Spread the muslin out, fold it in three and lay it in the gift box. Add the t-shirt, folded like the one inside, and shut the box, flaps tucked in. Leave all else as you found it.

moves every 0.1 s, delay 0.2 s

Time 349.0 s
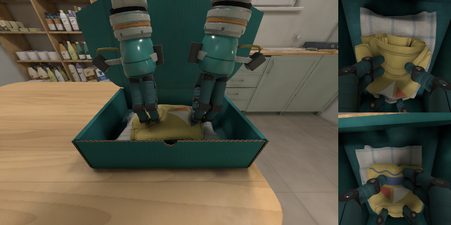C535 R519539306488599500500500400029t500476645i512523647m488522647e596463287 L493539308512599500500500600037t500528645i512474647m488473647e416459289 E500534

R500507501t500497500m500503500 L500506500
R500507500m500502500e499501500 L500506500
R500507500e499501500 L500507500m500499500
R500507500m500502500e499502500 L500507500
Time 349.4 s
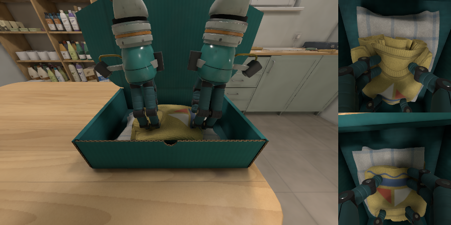C535 R519542306488599500500500400042t500470645i512530647m488529647e596465287 L493541308512599500500500600047t500533645i512469647m488469647e416461290 E500534

L499505500t500501500i500499500
Rt500498500m500503500 Lm500498500
Rt500498501
Rm500503501
Rm500503501 Li500498500
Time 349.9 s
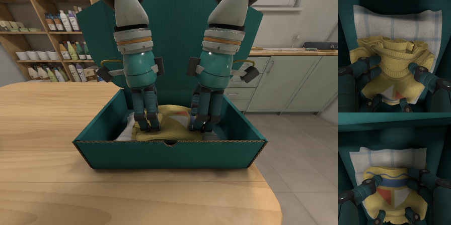C535 R519544306488599500500500400043t500469645i512530647m488529646e595466287 L493543308513599500500500600047t500533645i512469646m488469646e417462290 E500534

Lm500498500
Rm500504501
Li500498501
hold
Rt500498500
L499501500t500501501m500498501
R501497500m500504502 L499497500
R501491500 L499492500
R500485500m500504501 L499486500t500501500i500499501
R500481500 L499481500
R500478500t500501500m500500499 L498479500i500501500m500501500
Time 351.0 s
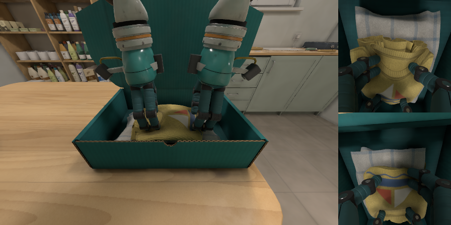C535 R519543306488599500500500400045t500468646i512530647m488531647e596465287 L493541308512599500500500600049t500533646i512467647m488467647e416461289 E500534

R501479499m500497499 L497479499
R503480499 L495480498t500499499e494485497
R504480499 L494481498t500499500
R505481498 L492481498
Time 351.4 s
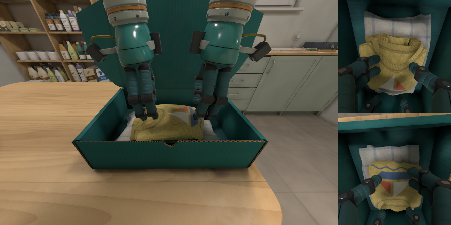C535 R519534306488599500500500400046t500468646i512530647m488532647e597460286 L492533308512599500500500600050t500534646i512467647m488467647e415456288 E500534

R505482499 L491481497
R505488499 L492488497
R504493499 L495493498
R502496500
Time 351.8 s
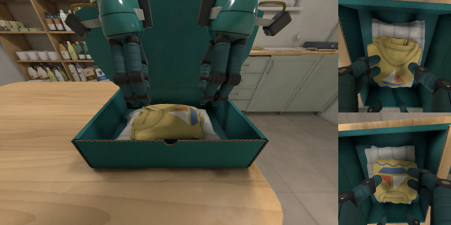C535 R521525306488599500500500400045t500469646i512530647m488530647e599456285 L489524307512599500500500600049t500533646i512467647m488467647e411450286 E500534

R500499500 L500499500
hold
hold
hold
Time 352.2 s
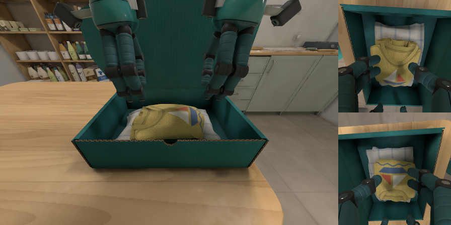C535 R522523306488599500500500400045t500469646i512530647m488530647e600454284 L487522306512599500500500600049t500533646i512467647m488467647e409449285 E500534

R503496500500496501500t500504500i500496500m500496500 L497497500500504500500t500495500i500505500m500505500
R506492500501491501500t500505500i500495500m500495500 L493493500501509499500t500494500i500506500m500506500
R509488499502487501500t500501500i500499500m500499500e510492492 L490489500502514498500
R510485499502484502500t500507498i500495499m500495499e512491491 L488487499502517498500t500497499i500502499m500503499
R511484500502482502500t500501500i500499500m500499500e513492490 L487485500503518498500t500491497i500508498m500508498
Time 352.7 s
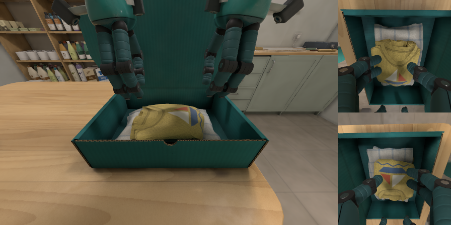C535 R524521306487599500507501400039t500471646i512528647m488528647e602454283 L486520306513599500506499600042t500530646i512470647m488470647e408449285 E500534

R512486500502481502500t500508498i500494499m500494499 L487487500503518498500t500495499i500504499m500504499
R512484500503482502500t500513496i500490497m500489497 L488486500503518498500t500491498i500507499m500507499
R512487499503482502500t500499500i500501500m500500501 L488488500502518498500t500504502i500498501m500498501
R512487499503482502500t500494502m500503501 L487487500503518498500
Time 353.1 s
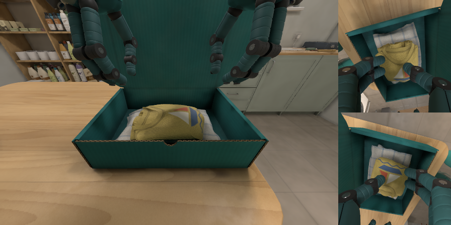C535 R528515306484599500532505405032t500475645i512525646m488525646e607451279 L481514306516599501532494595028t500522644i512477646m488477646e401447280 E500534

R512487500503482502500i500506502 L487487500503518497500
R511487500503482503500 L487488500503518497500t500503500
R511488500503482503500 L487489501504517497500
R512489500504482503500m500501500 L487490501504517497500
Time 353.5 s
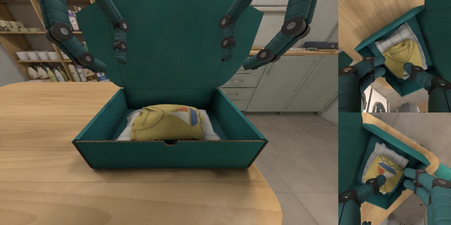C535 R533509305481598500556511418032t500475645i512524646m488524646e613449275 L475509306520598500556489582032t500525646i512476647m488476647e395446276 E500534

R512490501504482503500 L487490500504518497500
R512489501504482503500 L486490500504518497500
R513489501504483503500 L485489501504518497500
R513489501505483503500 L485489502505517497500
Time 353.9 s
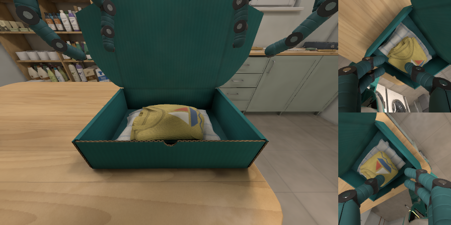C535 R538504306476597500575519437034t500474646i512525647m488525647e618449270 L470504306524597500575481563034t500526645i512475647m488475647e389447271 E500534

R512490502505483503500 L486490502505517496500
R512490502505483504500 L486490502505517496500e490496487
R513491502505483504500 L485491502505517496500e490497487
R513491502506483504500e508497488 L485490503506517496500
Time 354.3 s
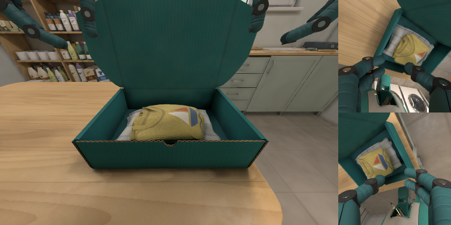C535 R544499306471596500588527460034t500474646i512525647m488525647e622449265 L463499307529596500588473540034t500526645i512475647m488475647e384447265 E500534

R512491503506483504500 L486491503506517496500
R511491503506483504500 L487491503506517496500
R511493503506483504500 L487493503507517496500
R510492504507483504500 L488492503507517496500
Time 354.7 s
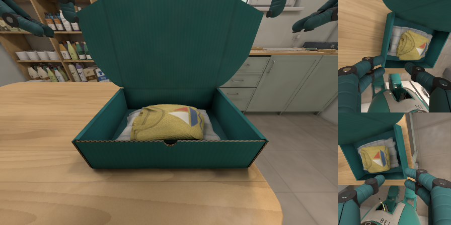C535 R549495307465594501593535486034t500474646i512525647m488525647e626448260 L457495308535594500593465514034t500526645i512475647m488475647e380446260 E500534

R510492504507483504500 L489492503507516496500
R509493504507483504500 L490493504507516496500
R508494504508484504500 L490494504507516496500
R507494504508484504500 L492495504508516496500
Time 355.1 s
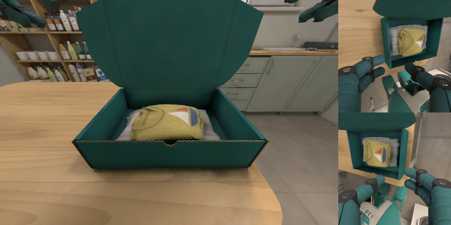C535 R553491309459591500590541513034t500474646i512525647m488525647e629449256 L452491309541591500590459487034t500526645i512475647m488475647e377447255 E500534

R506495504508484504500 L494495504508516496500
R505495504508484504500 L494495504508516496500
R505495505508484504500 L495495505509516496500
R505496506509484504500 L496495506509516495500
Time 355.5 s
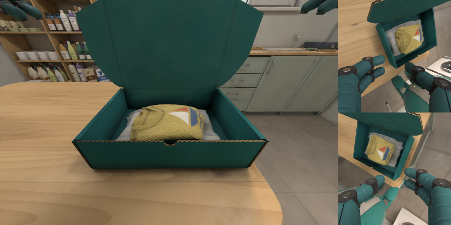C535 R556489311454589500581543539034t500474646i512525647m488525647e630451254 L449489311547589500581457461034t500526645i512475647m488475647e375448253 E500534

R504496506509485505500 L496496507509515495500
R504496507509485506500e502501497 L496496507509515495500
R504496509510485505500e501502499 L496496508510515495500
R504496509510485505500 L496496510510514495500
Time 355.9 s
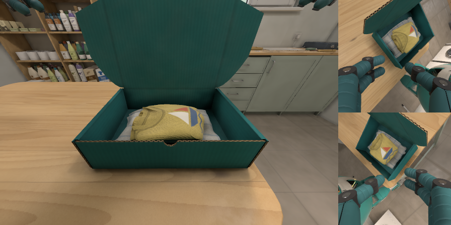C535 R558487313448585500567541562034t500474646i512525647m488525647e631452254 L447487313553585500566459438034t500526645i512475647m488475647e374450253 E500534

R503496510510486505500 L497497510510514495500
R503497511510486505500 L497497511511515495500
R503497512511486504500 L497498512511515496500e503503506
R502498513512486503500 L498498513511514496500
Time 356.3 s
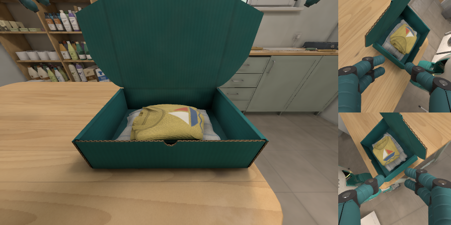C535 R560485317442581500550536579034t500474646i512525647m488525647e631454254 L445485317558581500550464421034t500526645i512475647m488475647e374453254 E500534

R501499514512486503500 L499498514511514497500
R501499515511486502500 L499499516511514498500
R501499517511486501500 L499500517512514499500
R500500521512485500500 L499501521512514500500
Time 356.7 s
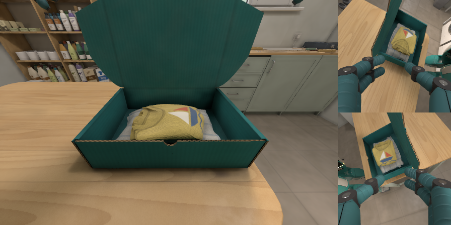C535 R561484323436577501527522594034t500474646i512525647m488525647e629457258 L444484323564577500526478406034t500526645i512475647m488475647e376455257 E500534

R500501524512486500500 L500502523511513500500
R500502520509490500500 L501502520509510500500
R500502513505494500500 L500501513506506500500
R500500505503497500500 L500500506503503500500
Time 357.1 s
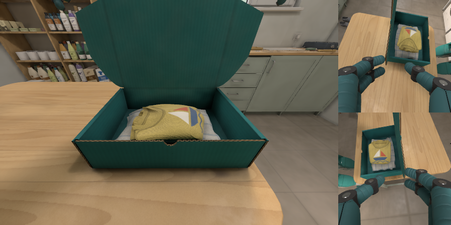C535 R561484332436576500506505600034t500474646i512525647m488525647e624460265 L444484332564576499506494400034t500526645i512475647m488475647e381458264 E500534

R500500501
R500500500
hold
R499501500t500504500i500496500m500496500 L500501500t500496500i500504500m500504500
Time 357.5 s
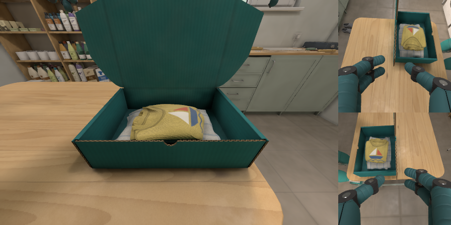C535 R561484335436576500499500600034t500474646i512525647m488525647e622461268 L444484335565576499499500400034t500526645i512475647m488475647e383459267 E500534

R496504500t500505500i500495500m500495500 L503504500t500495500i500505500m500505500
R493509501t500505500i500495500 L508509500i500505500m500505500
R489514502t500502500i500499500m500499500 L512514500t500495500i500504500m500504500
R486517502t500506498i500496499m500496499 L515517500t500495499i500504499m500504499
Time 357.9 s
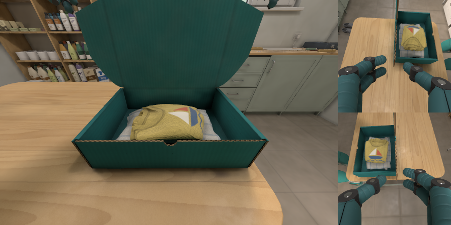C535 R560485335436577500500500600027t500477646i512522647m488522647e622461268 L445485335565576500500500400027t500523645i512478647m488479647e383459267 E500534

R484519502t500502500i500497500m500497500 L516519500t500498500i500502500m500502500
R485518501t500507498i500495499m500495499e497505503 L516518499t500494498i500505498m500505498
R489513501t500513495i500490497m500490497 L512514499t500501500i500500501m500500501
R492507501t500499501i500500501m500500501 L507508500t500501501
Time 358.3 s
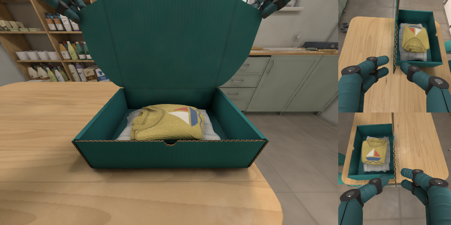C535 R554493336436576500500500600020t500482645i512518646m488518646e620465270 L452493335565576500500500400019t500519645i512482646m488482646e384462268 E500534

R496505500i500503501 L503504500i500498501m500498501
Rm500505502
R501500500t500496501 L500500500
Ri500501500
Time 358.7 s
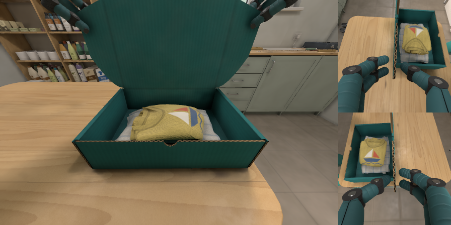C535 R551496336436576500500500600016t500483645i512517646m488516647e620466270 L454496335565576500500500400020t500519646i512482647m488482647e385464269 E500534

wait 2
Rt500505500i500495500m500494500 Lt500494500i500505500m500505500
hold
Rt500505500 Lt500494500i500505500m500505500
Rt500505500i500495500m500494500 Lt500494500i500505500m500505500
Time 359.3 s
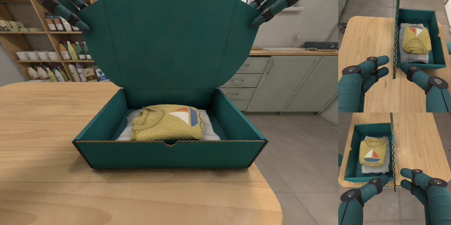C535 R551496336436576500500500600019t500482645i512517646m488517647e620466270 L454496335565576500500500400018t500518646i512483647m488483647e385464269 E500534

Rt500505500i500495500m500494500 Lt500494500i500505500m500505500
Rt500505500i500495500m500494500 Lt500494500i500505500m500505500
Rt500505500i500495500m500494500 Lt500495500i500506500m500506500
Rt500505500i500495500m500499499 Lt500499500i500506500m500506500
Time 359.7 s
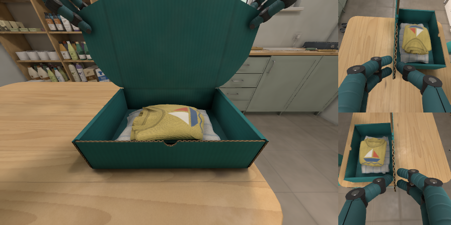C535 R551496336436576500500500600007t500487645i512512647m488511647e620466270 L454496335565576500500500400006t500511646i512488647m488488647e385464269 E500534

Rt500501500i500499500m500497499 Lt500496497i500503498m500503498
Rt500505497i500497498m500494497 Lt500491495i500505496m500505496
Rt500509495i500494496m500491496 Lt500487494i500507496m500507496
Rt500511494i500492496m500490495
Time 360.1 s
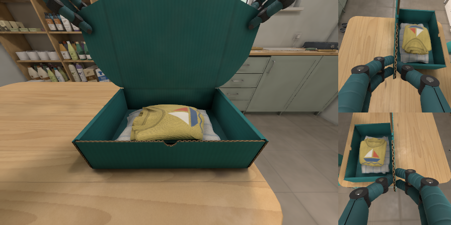C535 R551496336436576500500500600000t500491646i512508647m488508647e620466270 L454496335565576500500500400000t500509646i512492648m488492648e385464269 E500534

Rm500490496 Lt500489495
hold
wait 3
R500500498500504500500 L500500498500496500500
R500500496500508500500 L500500496500492500500
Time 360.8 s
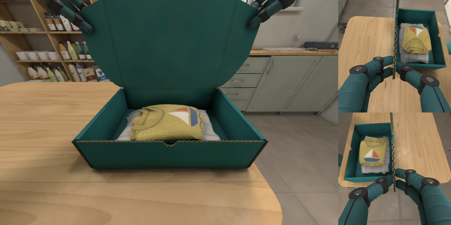C535 R551496336436576500500500600000t500492645i512507646m488507647e620466270 L454496335565576500500500400000t500507645i512491647m488492647e385464269 E500534

R500500494500512500500 L500500493500489500500
R499500493500514500500 L501500492500486500500
R499500492500515500500 L501500492500484500500
R498500492499516500500 L502500492500484500500t500490495m500510496e488489483
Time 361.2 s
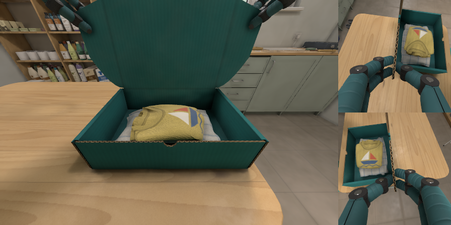C535 R551496335436577509513499599000t500492645i512507646m488507647e623466266 L455496333564576508513500401000t500507645i512492646m488491647e381464265 E500534

R497500492499516500500i500495498m500489495 L503500492500485500500e490488485
R497500493500515501500 L503500493500485500500
R496501493500516501500 L504500493500485499500
R495501493500516500500t500509496m500486494 L505500493500484499500
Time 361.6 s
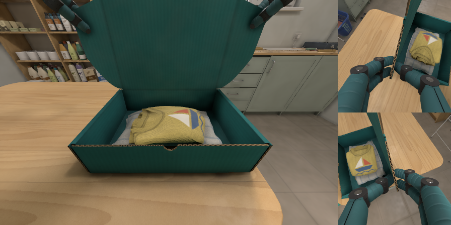C535 R551496332440577521533500594000t500492645i512506646m488509648e628462260 L455496331560577521533500406000t500507645i512493646m488490647e376459258 E500534

R494500493500515500500 L506500493500484500500t500491496i500506497m500513494
R493500494500515501500 L507500493500485500500
R492501494500516501500 L508500494500485499500
R492501494500516500500 L508500494499485499500
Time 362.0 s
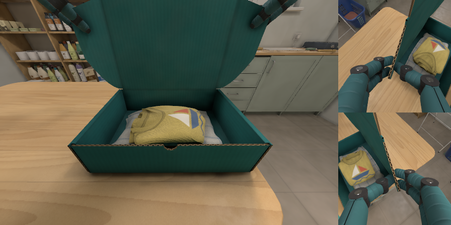C535 R550496329447577537557499582000t500493644i512506646m488510648e631459254 L456496328552577537557501418000t500506645i512493646m488489647e373455253 E500534

R492501495499516500500 L508500495499485500500
R492501496499516501500 L508500495500484500500
R491501496500515501500 L509500495500484500500
R491502496500515500500e494497510 L509500496500485500500
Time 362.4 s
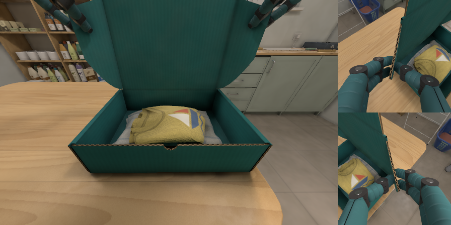C535 R547496327458577548575500567000t500493644i512507646m488509647e632456254 L458496326543577547574500433000t500506645i512492646m488490647e373453252 E500534

R491502496500516500500 L509500497500485500500
R491502497500516500500 L508501497500484500500
R491502498500516500500 L509501498500484500500
R491502499500516500500 L509501498500484500500e513499519
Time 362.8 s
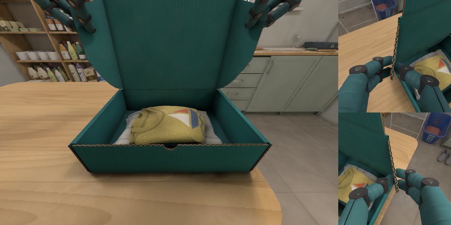C535 R545496325469577556588500548000t500493644i512507646m488509647e629455257 L461496324531577556588500452000t500506645i512491646m488490646e376453256 E500534

R491502499500516500500 L509501499500484500500
R491502499500516500500 L509501499500485500500
R491501500500516500500 L509500499500485500500
R491501500500516500500 L509500500500484500500
